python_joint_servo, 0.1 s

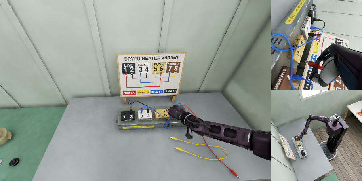R joints 57 59 -96 90 -55 -19 73, 575 -254 965, 78 -25 -57, 40 91 15, 3, tips 15 27 90, 15 47 92, 6 38 53, -9 35 47, -18 35 43. Torso joints 810. Base. Head -3 42. Camera 134 -8 1538, 74 -4 -67, -5 -100 0
arm.servo_j([0.989, 1.026, -1.676, 1.573, -0.965, -0.332, 1.268])
arm.gripper.move(0.003)
arm.move_thumb(0.015, 0.027, 0.090)
arm.move_index(0.015, 0.047, 0.092)
arm.move_middle(0.006, 0.038, 0.053)
arm.move_ring(-0.009, 0.035, 0.047)
arm.move_little(-0.018, 0.035, 0.043)
torso.move(0.810)
base.move(0.000, 0.000, 0.000)
head.move(-0.055, 0.735)

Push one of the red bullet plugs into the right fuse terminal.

arm.servo_j([0.966, 0.940, -1.633, 1.466, -1.143, -0.307, 1.268])
arm.gripper.move(0.000)
arm.move_thumb(0.015, 0.033, 0.088)
arm.move_index(0.016, 0.040, 0.088)
arm.move_middle(0.006, 0.038, 0.052)
arm.move_ring(-0.009, 0.036, 0.047)
arm.move_little(-0.018, 0.034, 0.043)
